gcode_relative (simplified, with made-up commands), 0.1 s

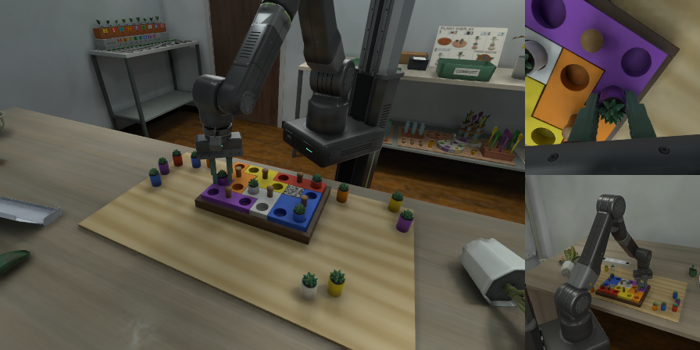R 524 136 61, -1 0 -100, 95 -31 -1, 28. Base. Camera 715 707 454, -40 -74 -54, -88 48 0

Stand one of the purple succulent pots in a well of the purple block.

G91 G1 X0.0 Y0.0 Z0.0 A0.0 B0.0 C0.0 S40.5
